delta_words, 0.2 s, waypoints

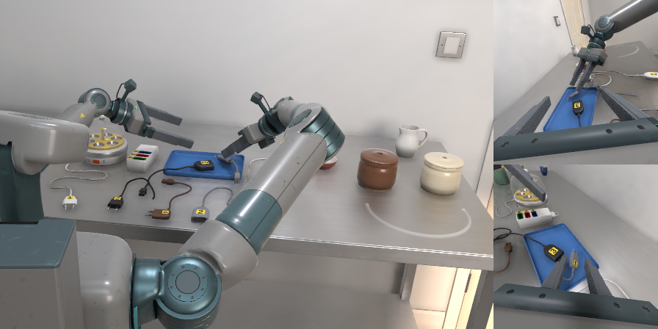R -9 633 1527, -56 66 50, 67 0 74, 44. L -152 556 1465, 85 39 35, 33 12 -94, 128. Camera 691, 2 40 91, 100 -5 0

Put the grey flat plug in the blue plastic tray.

R right 24 up 50 near 28 tipaway 0 open 38 L right 0 tipaway 0
